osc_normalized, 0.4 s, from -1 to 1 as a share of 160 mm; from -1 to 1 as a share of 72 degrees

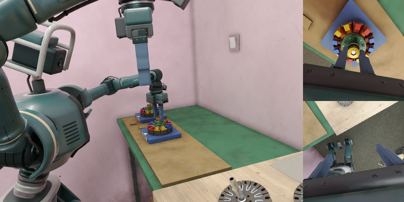R 385 -298 411, 0 0 -100, 0 -100 0, 110. L 429 360 118, 0 0 -100, 68 -73 0, 28. Base. Camera 389 -768 465, 1 97 -23, 99 -3 -10

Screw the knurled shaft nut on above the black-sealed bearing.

[0.000, 0.000, 0.000, 0.000, 0.000, 0.000, -1.00, 0.004, -0.004, -0.002, 0.001, 0.001, -0.631, 1.00, 0.000, 0.000, 0.000]
